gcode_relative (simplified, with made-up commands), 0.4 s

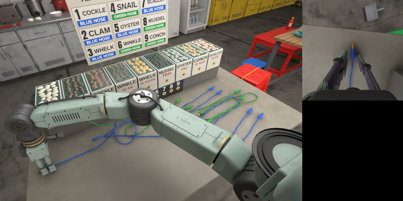R 685 514 28, -1 17 -99, 100 9 0, 29. Base. Camera 213 266 608, 68 -31 -67, -47 -88 -6

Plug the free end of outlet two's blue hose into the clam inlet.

G91 G1 X-0.1 Y0.0 Z-6.7 A-0.4 B-0.3 C0.1 S0.0
